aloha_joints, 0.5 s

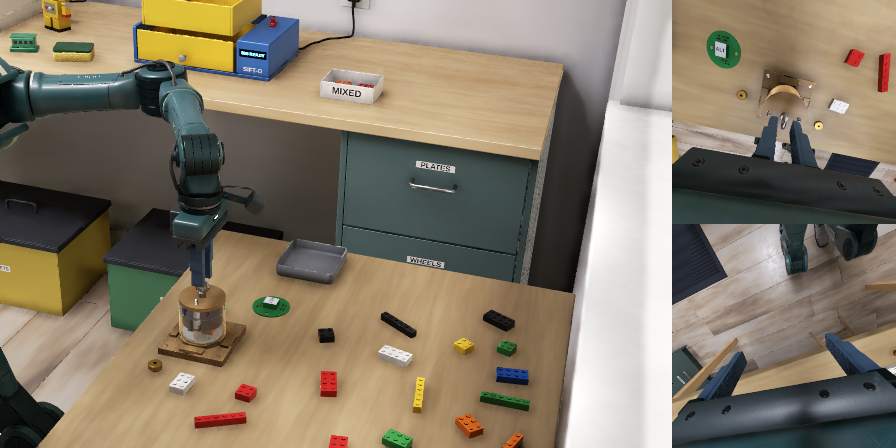R joints 97 64 -83 129 -79 99 -115, 341 -239 165, 0 0 -100, 0 100 0, 110. L joints 96 31 -93 81 -85 91 60, 532 159 129, 0 1 -100, 17 -99 -1, 18. Torso joints 278. Base. Camera 1274 -1007 946, -36 81 -46, 90 43 5
[1.678, 0.549, -1.626, 1.419, -1.484, 1.593, 1.040, 0.17, 1.699, 1.124, -1.448, 2.248, -1.377, 1.721, -1.999, 1.00, 0.278, 0.000, 0.000, 0.000]

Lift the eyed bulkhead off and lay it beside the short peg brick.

[1.647, 0.550, -1.638, 1.424, -1.507, 1.562, 1.043, 0.17, 1.699, 1.124, -1.448, 2.248, -1.377, 1.721, -1.999, 1.00, 0.278, 0.000, 0.000, 0.000]
